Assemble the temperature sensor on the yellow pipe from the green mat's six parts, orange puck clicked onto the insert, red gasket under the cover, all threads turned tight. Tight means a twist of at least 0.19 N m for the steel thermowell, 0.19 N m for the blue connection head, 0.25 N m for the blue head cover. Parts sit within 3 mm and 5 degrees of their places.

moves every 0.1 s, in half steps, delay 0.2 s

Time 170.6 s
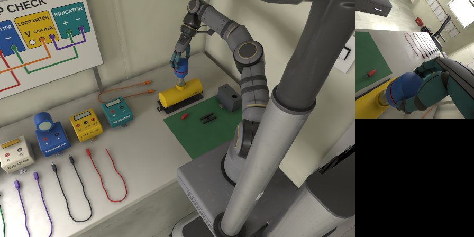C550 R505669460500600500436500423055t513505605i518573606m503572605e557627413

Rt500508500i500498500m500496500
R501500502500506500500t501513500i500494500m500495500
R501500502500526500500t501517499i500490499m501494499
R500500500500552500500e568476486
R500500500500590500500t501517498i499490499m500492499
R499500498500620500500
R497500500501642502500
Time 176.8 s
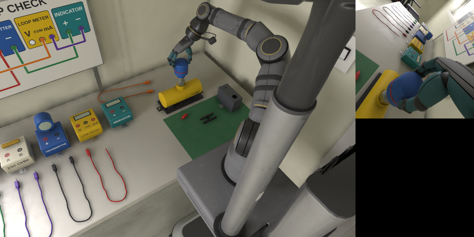C550 R505669460501600501402501481052t512507604i518572605m504572605e575615404

R497502500498642501500
R498504501498640501500
R498504501500634500500t504518499m500494500
R501502502501628502500
R501498502502622503500
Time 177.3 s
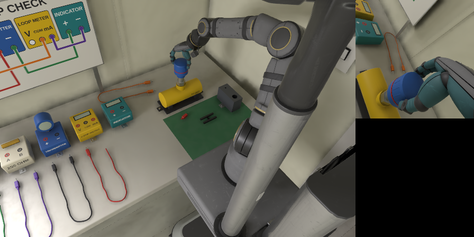C550 R505670460502600498427502569052t511507604i518571605m504572605e565592385

R500496503502618503500
R500496503504620502500
R498498504504626499500e435510502
R499498506503634498500
R499498506503638498500
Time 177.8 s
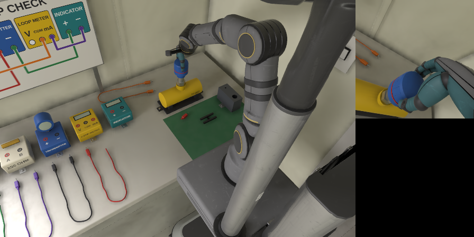C550 R505670460499600498500502600052t512508605i518573605m504573605e546587376

R499498506503642498500
R501498504503642498500
R500498503502636496500
R501498502500618497500t505519498m500494499
R500498500500598497500
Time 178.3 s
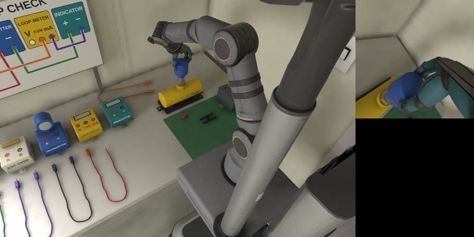C550 R505669461499600500581501559052t510506605i518571605m504572606e533596386

R502498499500580497500t510519498
R503498500499572498500
R501498502500568500500
R501498502500562500500t511519498i497489499
R501498502500546500500
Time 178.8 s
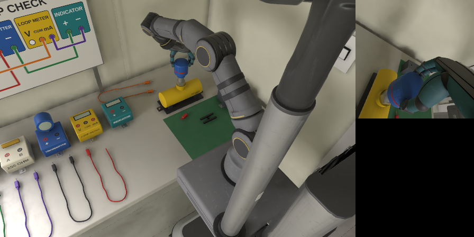C550 R505669461500600500600500506052t508507604i519571605m504572606e525608395

Rt515519498m499493499
Rt509518498m499492499
hold
hold
Rt507517498i498490499
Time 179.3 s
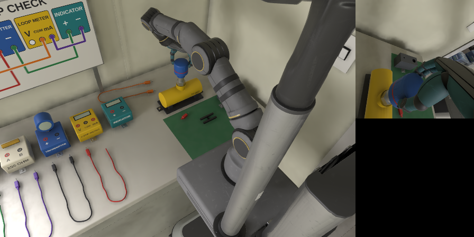C550 R505669461500600500599500487053t513506605i519571605m504573606e524614398

Rt503508500i499495500m500496500
Rt500499500i500501500m500501500
hold
R500500497t500499500i500502500m500502500
Rt500499500i500502500m500502500
Rt500497500i500503500m500503500
Rt500493500i499508500m500506500
Rt500494500i499506500m500504500
hold
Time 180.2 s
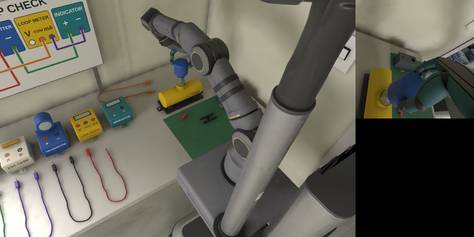C550 R505669461500600500599500486066t513500605i518579605m504579606e524614398

Rt500499500
R500486500
R500464500i500501500m500501499
R502444499500492500500t500495500i500506500m500506500
R504432495500480500500i500505500m500506500
R513434483500468500500
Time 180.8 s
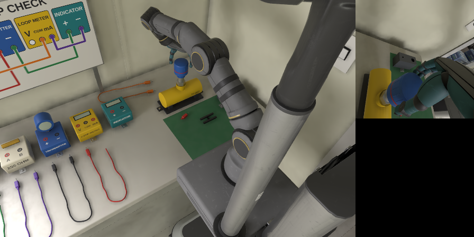C550 R505665461500600500599500486072t513497605i518583605m504581605e524613398

R523442467500458500500
R533454450500454500500
R540460439500452500500
R542464435500452500500
R542464435499452498500
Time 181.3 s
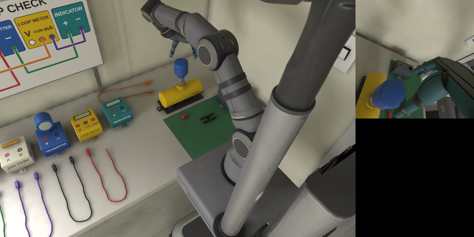C550 R508655456499600500600501509080t513493604i518585605m504586606e531598386

R541466437499454498500
R537468439499456498500
R533472447500462500500
R529476457500468500500
R521482470500476500500
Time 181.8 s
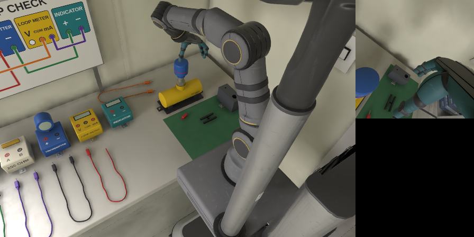C550 R516648443500600500592500540080t513493604i518585605m504586606e542585368

R513488481499484498500
R507494490
hold
R502500499
hold
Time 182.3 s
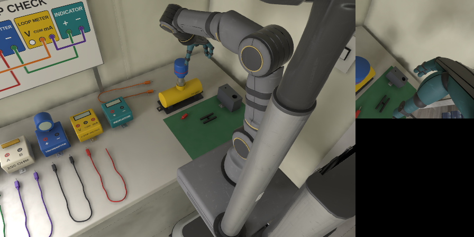C550 R519646437500600500585500553080t513493604i518585605m504586606e547583362

hold
hold
hold
hold
hold
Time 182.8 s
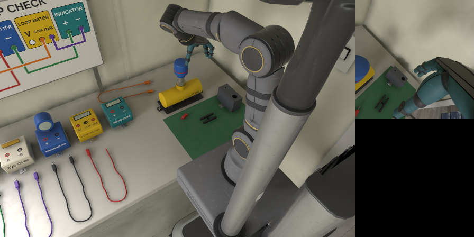C550 R519646437500600500585500553080t513493604i518585605m504586606e547583362

hold
hold
hold
